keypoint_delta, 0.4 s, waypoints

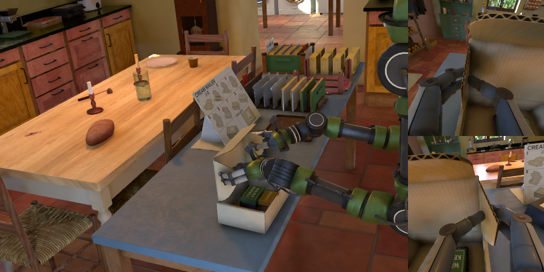R 89 728 1495, -85 31 42, 44 0 90, 0, tips 0 8 140, 12 22 146, -12 24 145. L -5 729 1309, -86 31 41, 43 0 90, 0, tips 0 -8 140, 12 -23 146, -12 -23 145. Base. Camera 915, -4 41 91, 99 11 0

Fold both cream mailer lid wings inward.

R445498524499500495498500495t500505497i500490497m500491498 L451498526498501498499501498t500494497i500510497m500509498 B500500500
